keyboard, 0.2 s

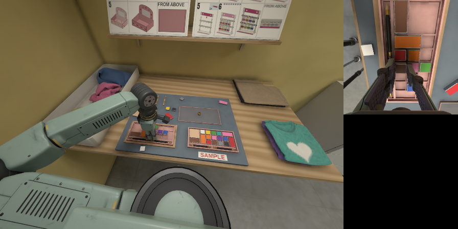R -93 496 296, 0 100 0, 12 0 99, 23. Base. Camera 1344, 0 76 65, 100 0 0

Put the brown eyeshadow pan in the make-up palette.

> z10
